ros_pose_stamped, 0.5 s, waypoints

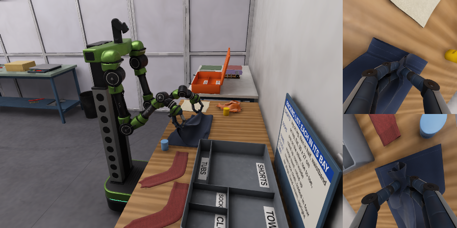R 505 -202 131, 29 -9 -95, -91 27 -30, 0, tips 0 -7 146, 12 11 147, -12 10 147. L 585 187 70, 29 11 -95, 89 33 31, 0, tips 0 9 146, 12 -8 146, -12 -8 147. Base. Camera 769 -1507 849, -22 88 -42, 97 22 -5
right_pose: {position: {x: 0.5050, y: -0.2020, z: 0.1309}, orientation: {x: -0.590, y: 0.793, z: -0.122, w: 0.091}}
right_gripper: {position: 0.0004}
right_thumb: {thumb_x: 0.0000, thumb_y: -0.0073, thumb_z: 0.1456}
right_index: {index_x: 0.0115, index_y: 0.0109, index_z: 0.1469}
right_middle: {middle_x: -0.0115, middle_y: 0.0095, middle_z: 0.1471}
left_pose: {position: {x: 0.5849, y: 0.1874, z: 0.0700}, orientation: {x: 0.566, y: 0.810, z: 0.128, w: 0.088}}
left_gripper: {position: 0.0004}
left_thumb: {thumb_x: 0.0000, thumb_y: 0.0093, thumb_z: 0.1455}
left_index: {index_x: 0.0115, index_y: -0.0083, index_z: 0.1462}
left_middle: {middle_x: -0.0115, middle_y: -0.0081, middle_z: 0.1471}
base: {forward: 0.0000, left: 0.0000, turn_left: 0.000}

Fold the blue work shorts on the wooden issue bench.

right_pose: {position: {x: 0.4686, y: -0.2035, z: 0.0763}, orientation: {x: -0.583, y: 0.784, z: -0.171, w: 0.127}}
right_gripper: {position: 0.0000}
right_thumb: {thumb_x: 0.0000, thumb_y: 0.0187, thumb_z: 0.1302}
right_index: {index_x: 0.0115, index_y: -0.0100, index_z: 0.1373}
right_middle: {middle_x: -0.0115, middle_y: -0.0123, middle_z: 0.1366}
left_pose: {position: {x: 0.5781, y: 0.1872, z: 0.0540}, orientation: {x: 0.560, y: 0.800, z: 0.175, w: 0.122}}
left_gripper: {position: 0.0001}
left_thumb: {thumb_x: 0.0000, thumb_y: -0.0168, thumb_z: 0.1308}
left_index: {index_x: 0.0115, index_y: 0.0113, index_z: 0.1364}
left_middle: {middle_x: -0.0115, middle_y: 0.0143, middle_z: 0.1362}
